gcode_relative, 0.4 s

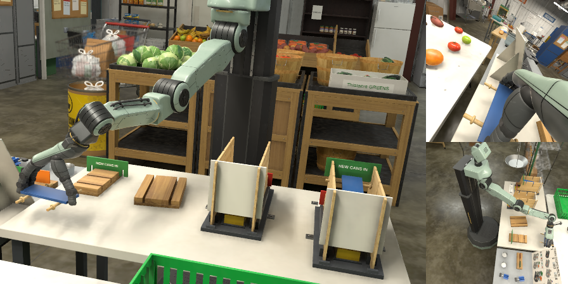R 860 -134 82, 14 2 -99, 11 -99 0, 115, tips 19 -26 140, 27 138 141, 6 138 142, -16 138 138. Base. Camera 1723 783 624, -86 -43 -29, -46 88 7

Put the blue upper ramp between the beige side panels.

G91 G1 X0.2 Y0.0 Z30.0
